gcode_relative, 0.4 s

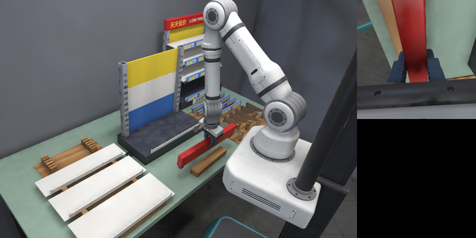R 345 -104 108, 2 -23 -97, 97 -24 8, 28. Base. Camera -21 883 937, 40 -72 -57, -84 -53 8

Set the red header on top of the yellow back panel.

G91 G1 X54.8 Y-42.9 Z75.3 A-3.2 B-14.7 C-19.1 S0.6
